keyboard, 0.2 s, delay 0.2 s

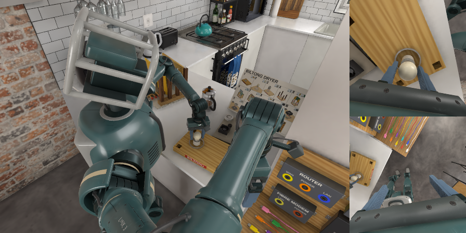R 162 461 296, 0 100 0, 4 0 -100, 110. L 117 813 788, 1 100 0, -99 1 -15, 51. Base. Camera 899, 0 65 76, 100 0 0

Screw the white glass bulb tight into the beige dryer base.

L> x6
